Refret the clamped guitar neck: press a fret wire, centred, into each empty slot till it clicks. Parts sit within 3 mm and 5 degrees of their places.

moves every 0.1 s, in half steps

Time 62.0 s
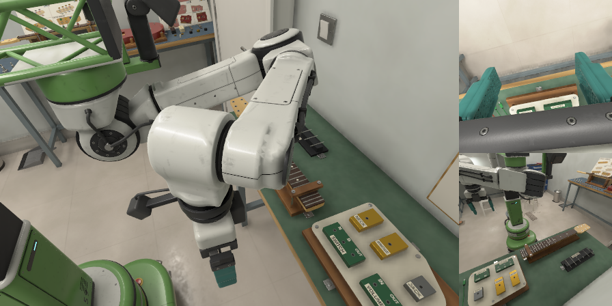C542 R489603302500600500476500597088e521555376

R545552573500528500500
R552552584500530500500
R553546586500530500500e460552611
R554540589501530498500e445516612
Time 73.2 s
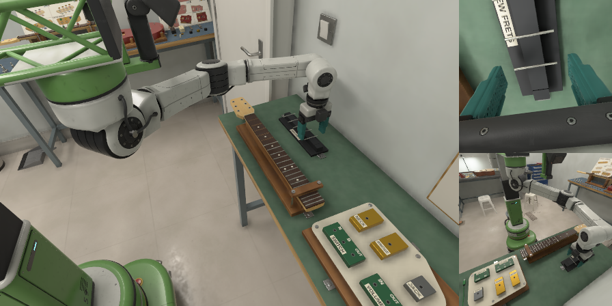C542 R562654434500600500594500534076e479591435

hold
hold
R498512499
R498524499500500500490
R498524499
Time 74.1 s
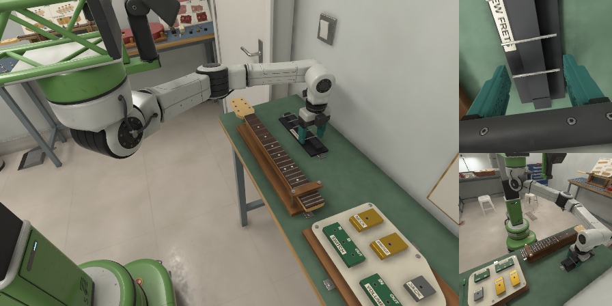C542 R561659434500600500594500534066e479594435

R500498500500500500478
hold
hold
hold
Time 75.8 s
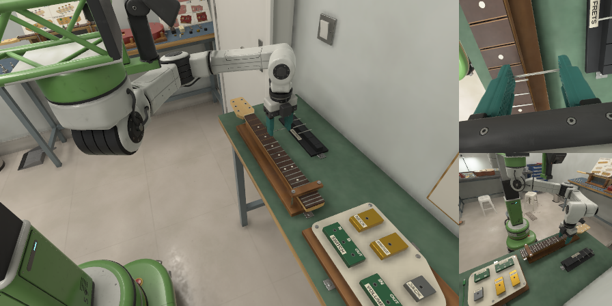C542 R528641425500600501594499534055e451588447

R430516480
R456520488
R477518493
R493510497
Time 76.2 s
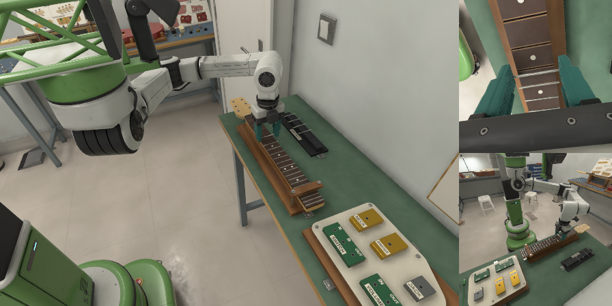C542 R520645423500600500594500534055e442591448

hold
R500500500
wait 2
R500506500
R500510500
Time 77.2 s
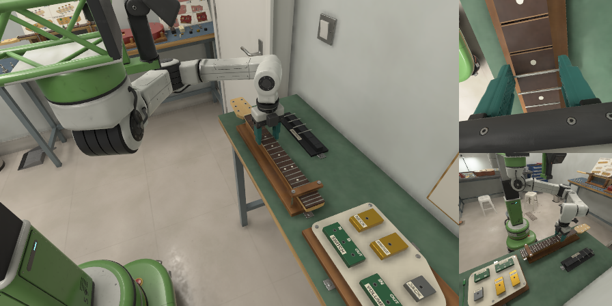C542 R520648423500600500594500534055e442593447

R500512500
R500516500
R500518500
R499516502500500500500
hold
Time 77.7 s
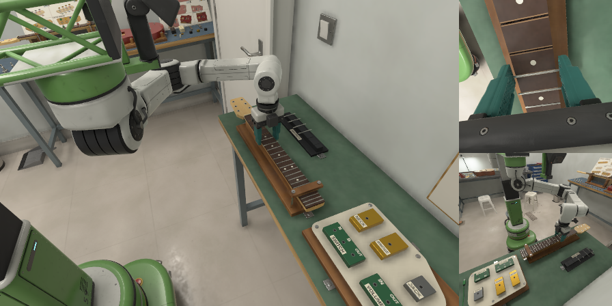C542 R520648423500600500594500534055e441593447

hold
R499508502500500500510
R499502502
R499500502
hold
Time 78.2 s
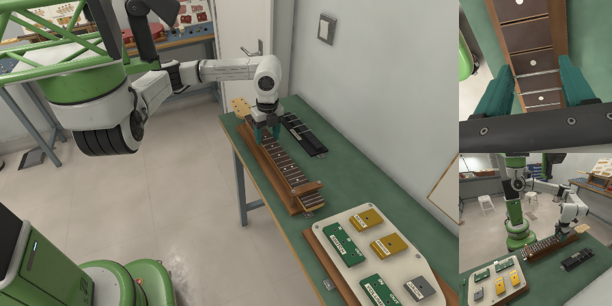C542 R520648423500600499594500534060e441593447

hold
R501498498
R501488498
R504476501500500500511
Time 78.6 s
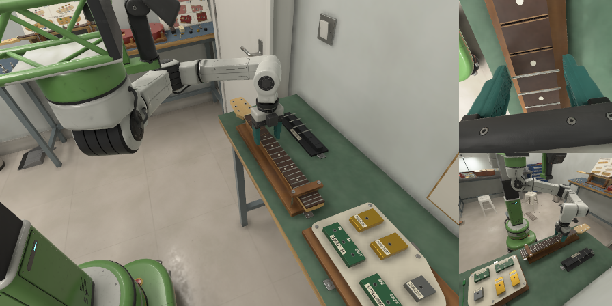C542 R520647423500600500594500534065e441593447

R523468513
R547466524e539470500
R570476537e560470495
R584488544
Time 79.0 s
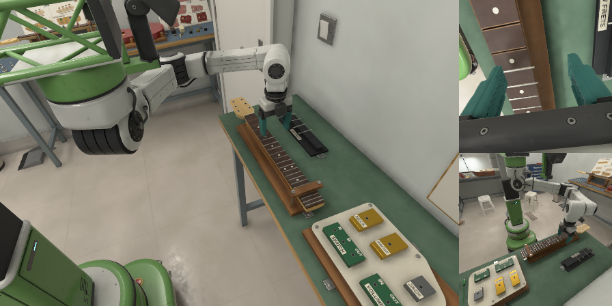C542 R529641428500600499594500534076e449588447

R589504548
R589512548
R588526546
R582538544503500499500
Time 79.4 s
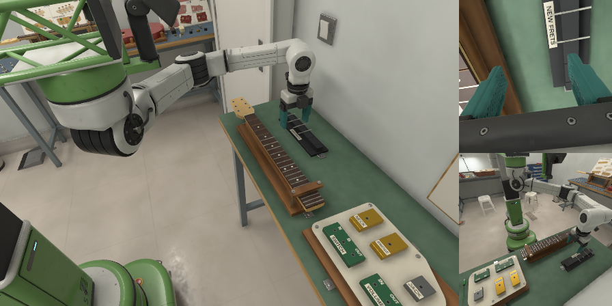C542 R548643438500600499594501534076e466588443

R562548534e562508472
R541548522
R521540512
R509528505
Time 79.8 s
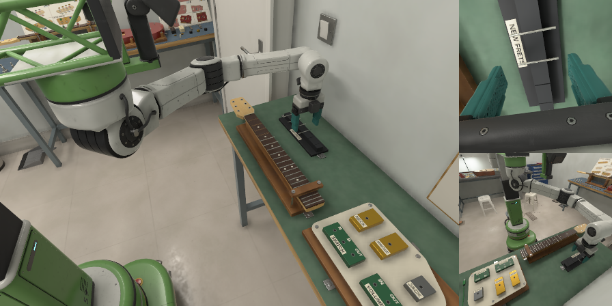C542 R558653443500600499594501534076e475590438

R501514503
R500504500
hold
hold
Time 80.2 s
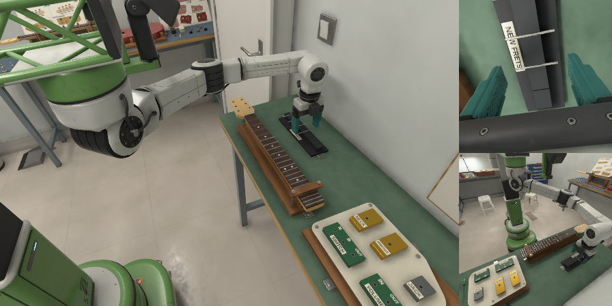C542 R558655443500600500594500534076e476591437

R500512500
R500524500500500500490
R500524500
R500514500
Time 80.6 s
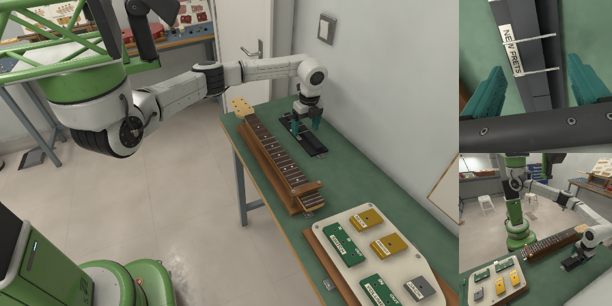C542 R558658443500600500594500534076e476593437

hold
hold
R501498498500500500478
hold
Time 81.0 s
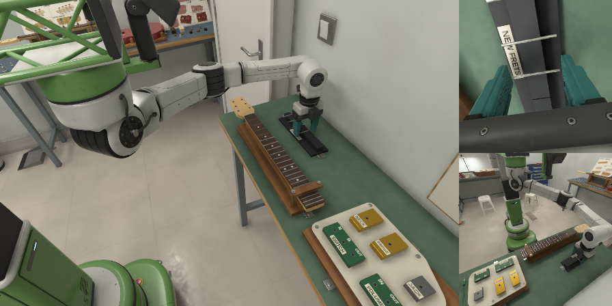C542 R558659443500600500594500534057e476594437

hold
hold
hold
hold
R500492500
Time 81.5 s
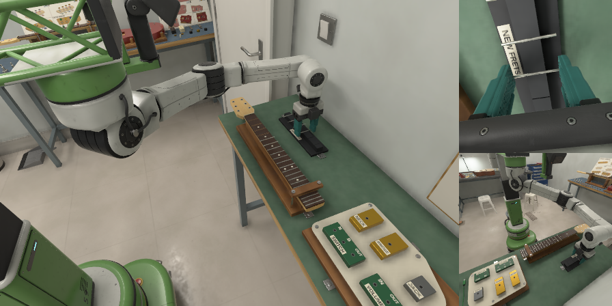C542 R558659443500600500594500534055e476594437

R498480499
R491460496
R477444493
R452436486e453468529
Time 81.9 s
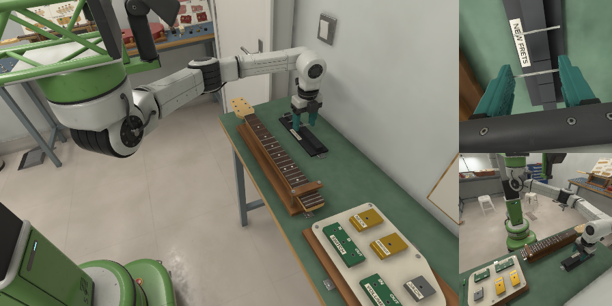C542 R555650442500600500594500534055e473590439

R428440475
R409456470
R401470467
R397486466e410502524
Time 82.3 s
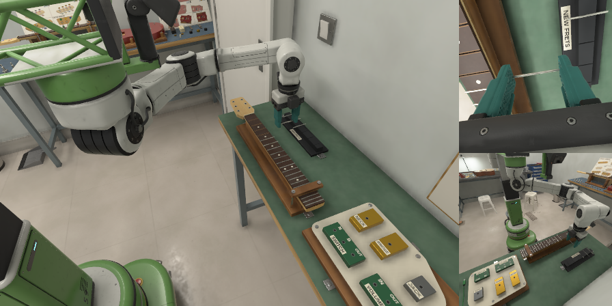C542 R536641436501600501594499534055e456587446

R399496466e412502518
R414508472
R434516477
R459520485
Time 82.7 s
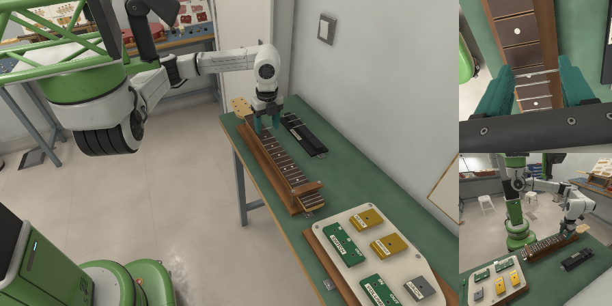C542 R520643430500600500594500534055e440589448

R478518492
hold
R498504499
R500500500
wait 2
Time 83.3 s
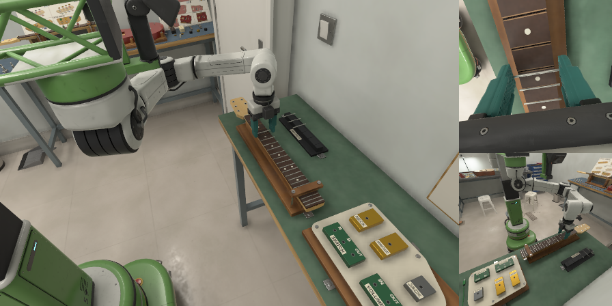C542 R518645430500600500594500534055e437591448

R500504500
R500510500
R498512499
R498508499
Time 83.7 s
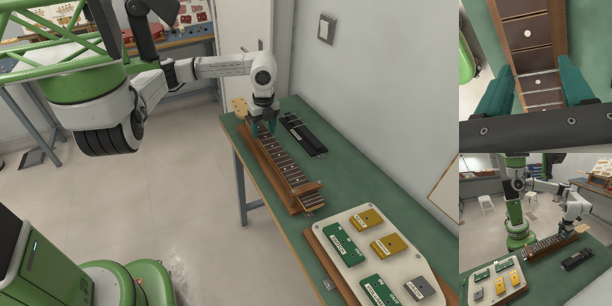C542 R518647430500600500594500534055e437592448

R501508498
R500510500
R500512500
R500516500
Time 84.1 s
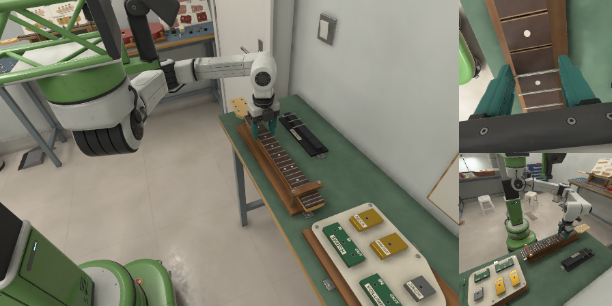C542 R518648430500600500594500534055e437593448

R500518500
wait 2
R500508500500500500510
R500502500
R500500500
hold
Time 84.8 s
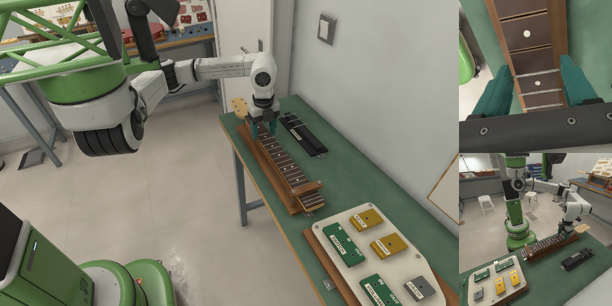C542 R518648430500600500594500534063e437593448

hold
R500496500
R500488500
R503476503500500500511
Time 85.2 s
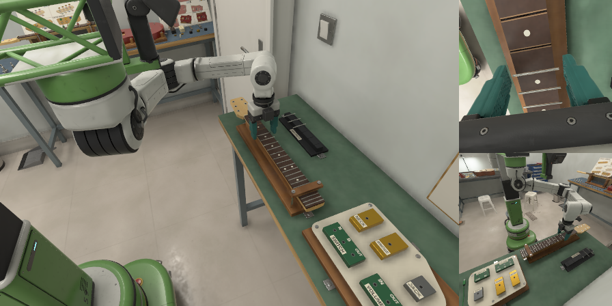C542 R518646430500600500594500534069e437592448

R522468515
R545466528e538470501
R568476541e563472496
R582490550e572484491
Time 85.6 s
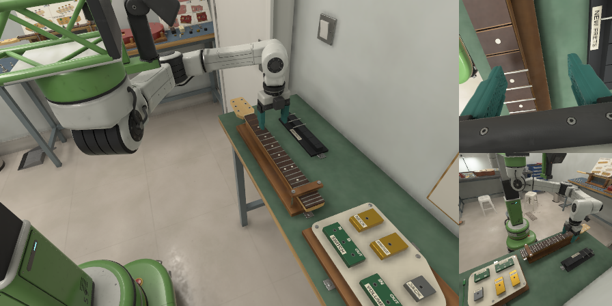C542 R529640436500600499594500534076e445587448

R588504555e580490485
R588512555
R585526551
R578538548
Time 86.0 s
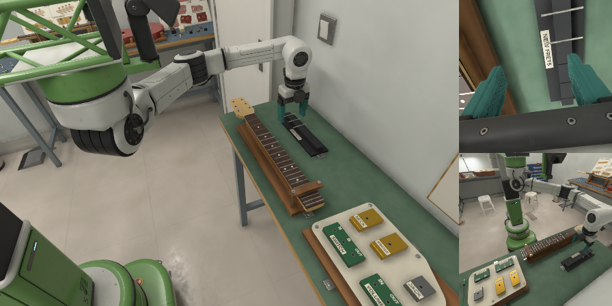C542 R547644448500600499594501534076e463587444

R561548538
R541550526
R520542514
R509528505
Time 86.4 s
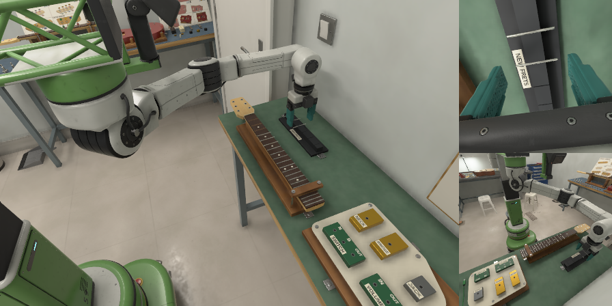C542 R555653453500600499594500534076e473590439

R501512503
R500504500
hold
hold
R500512500
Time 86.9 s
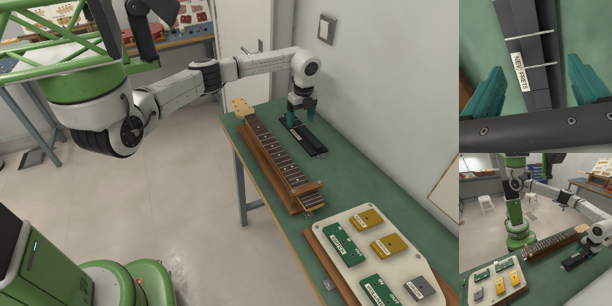C542 R555654453500600500594500534076e473591438

R500524500500500500490
R499524497e503502499
R498514499e504502500
hold
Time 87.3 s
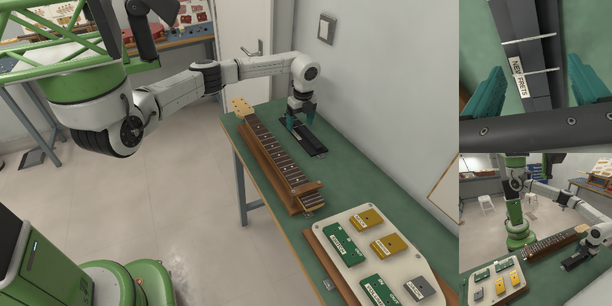C542 R555659453500600500594500534073e474593438

R500502500
hold
R500498500500500500478
hold
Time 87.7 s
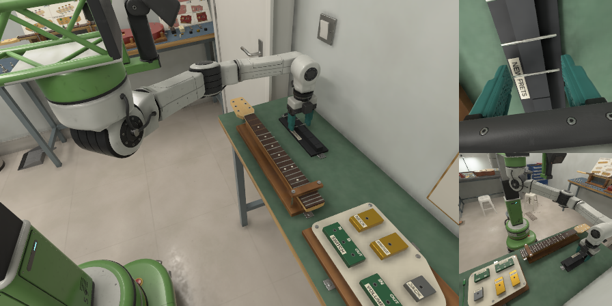C542 R555659453500600500594500534057e474593438

hold
hold
hold
hold
R500492500
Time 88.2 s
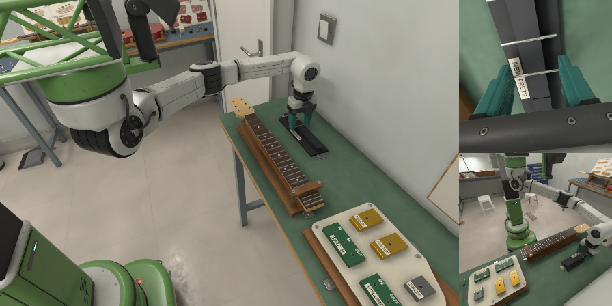C542 R555659453500600500594500534055e474593438

R498480499
R491460496
R478444490
R454436481
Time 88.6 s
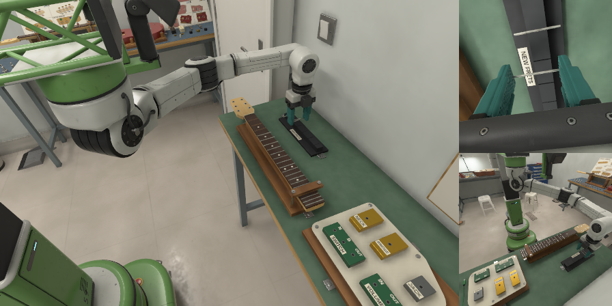C542 R552650451500600500594500534055e471590440

R430440471e425474534
R412456467e413480533
R403470463
R400486460
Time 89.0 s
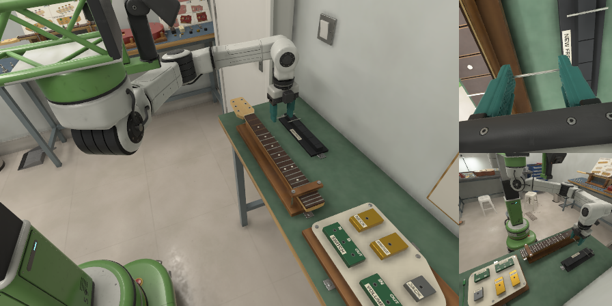C542 R533641444501600500594499534055e453586447

R400496458
R415508466e424508508
R433516473
R460520483
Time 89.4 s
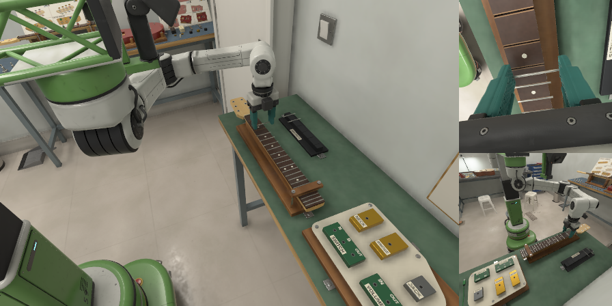C542 R517643437500600500594500534055e436588449

R480518490
R493512497
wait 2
R500498500
hold
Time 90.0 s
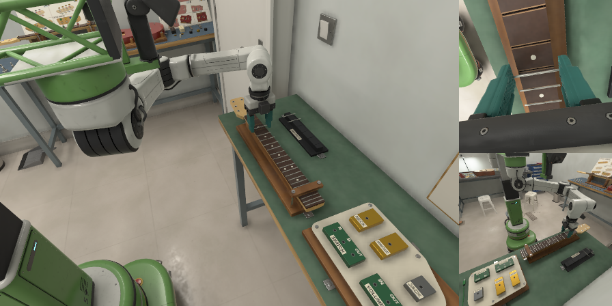C542 R515645437500600500594500534055e433590448

hold
R500506500
R500510500
R500510500
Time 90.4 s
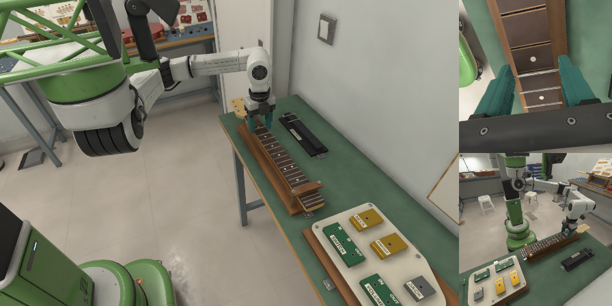C542 R515646437500600500594500534055e433591448

R500508500
R500508500
R500510500
R498512499
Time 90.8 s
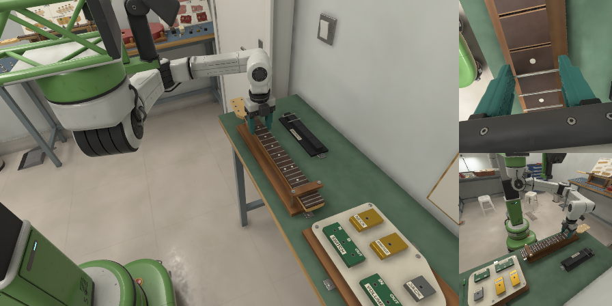C542 R515647437500600500594500534055e433592448

R498516499
hold
R500516500
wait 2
R500508500502500501510
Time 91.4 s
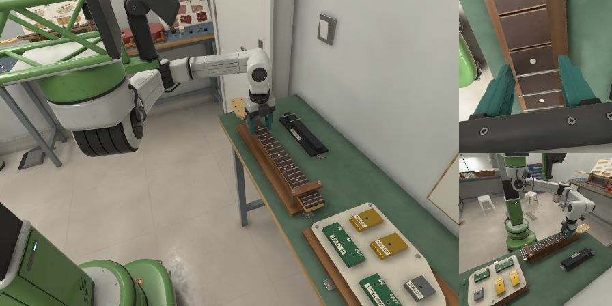C542 R515648437500600500594500534055e433592448

R500502500
R500500500
hold
hold
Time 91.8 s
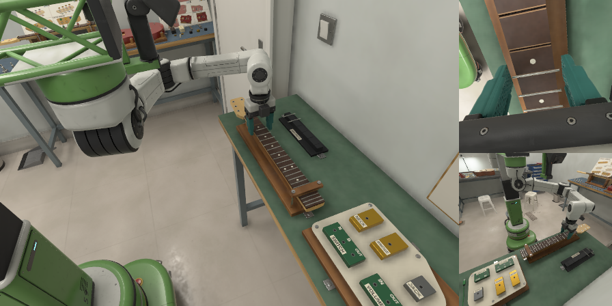C542 R515648437500600500594500534065e434592448

hold
hold
R498496499
R498488499
R503476503500500500511
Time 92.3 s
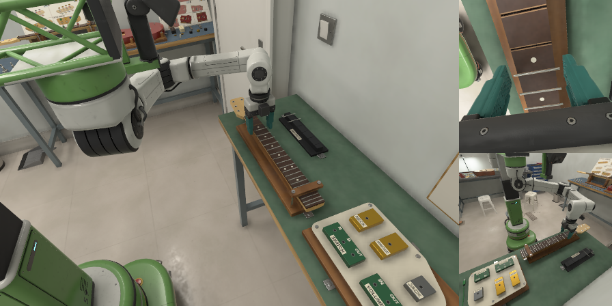C542 R515646437500600500594500534065e433592448

R524468515
R546466530
R567476544
R580490555
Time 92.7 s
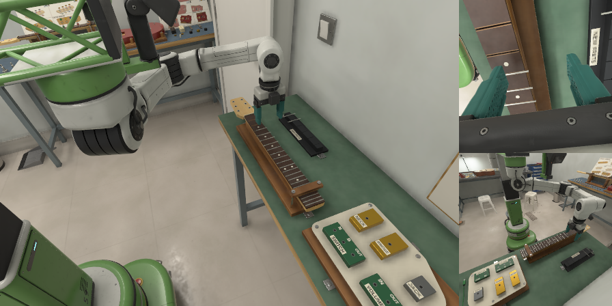C542 R526640444500600500594500534076e442588448

R586504560
R586512560
R583526557
R578538553
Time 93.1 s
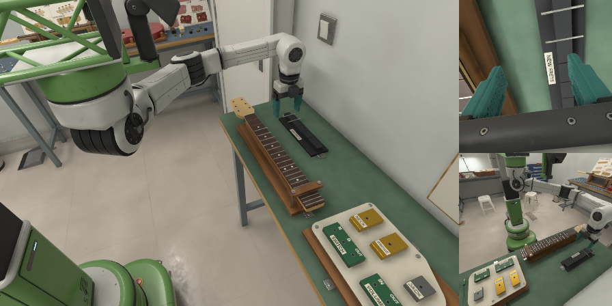C542 R544644457499600499594501534076e460587444

R561546542
R540548530
R520540516
R509528505
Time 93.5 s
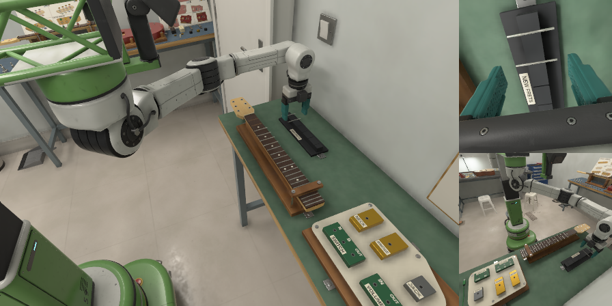C542 R552653462500600500594500534076e472590439

R502514501
hold
hold
hold
R500512500
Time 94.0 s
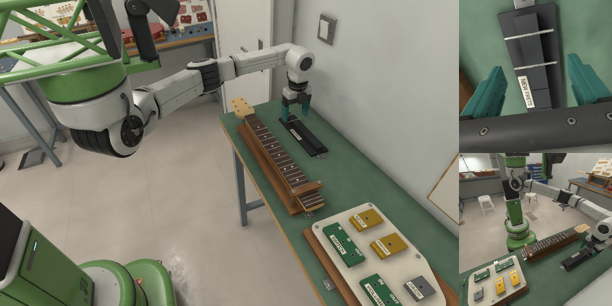C542 R552654462500600500594500534076e472591439

R498524499500500500490
R498524499
R500514500
hold
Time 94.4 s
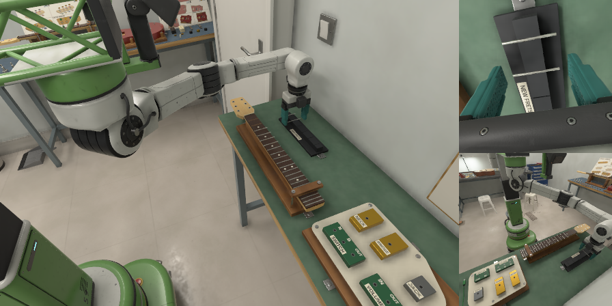C542 R552659462500600500594500534074e472594438

hold
R498500499500500500478
hold
hold
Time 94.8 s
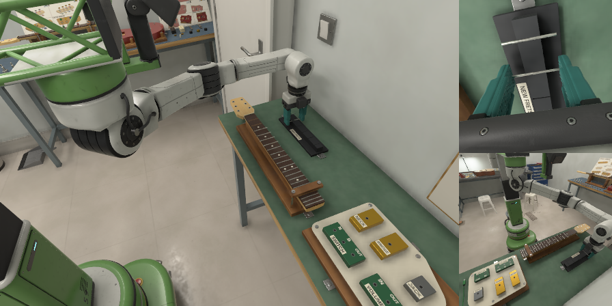C542 R551659462500600500594500534056e472594438

R500498500
hold
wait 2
R500492500
R498480499
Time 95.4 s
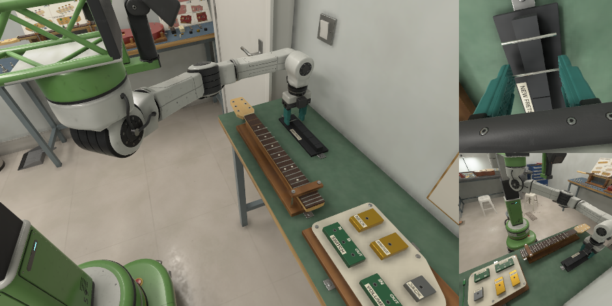C542 R552658462500600500594500534055e472594438

R491460496
R479442492
R454436481
R431442468
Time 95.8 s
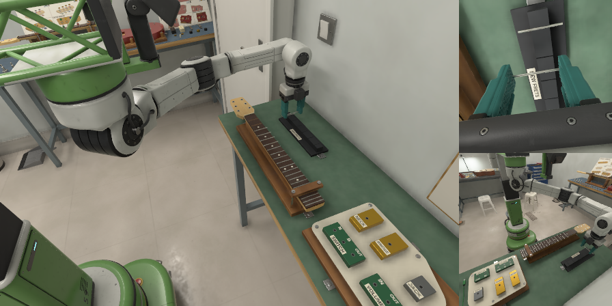C542 R547648460500600501594500534055e466590442

R412454461e409490532
R405470456e403498525
R402486455e401506518
R404498455e408514511
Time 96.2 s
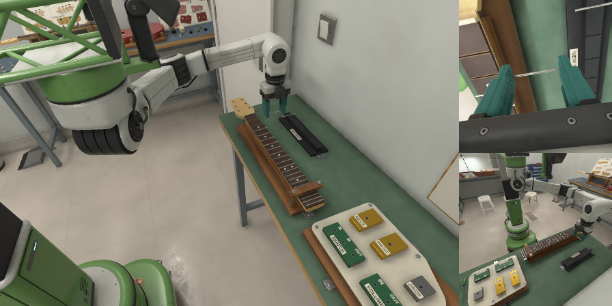C542 R528641451501600501594499534055e445590448

R417508460e419518504
R435514469e441520499
R460518481e460516498
R480518490
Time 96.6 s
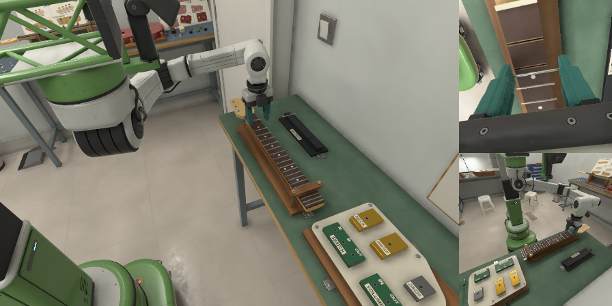C542 R514643445500600501594500534055e431593448

R493512495
hold
hold
hold
R500504500
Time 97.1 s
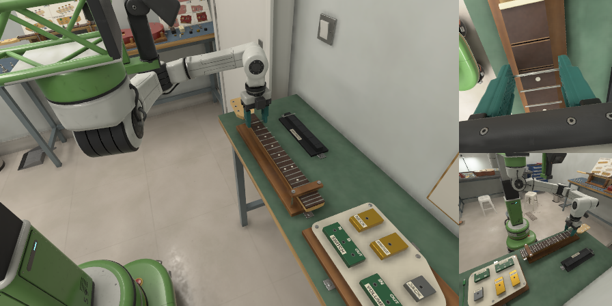C542 R513645444500600500594500534055e430594448

R500510500
R500512500
R500508500
R500508500
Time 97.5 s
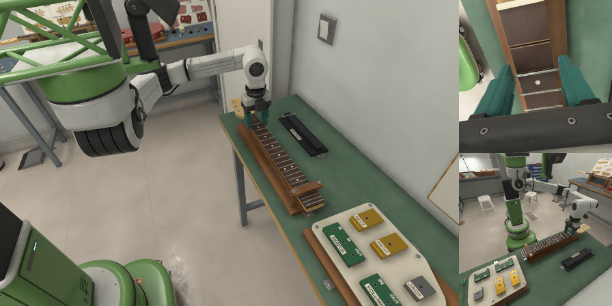C542 R513647444500600500594500534055e430595447

R500510500
R498512499
R498516499
hold
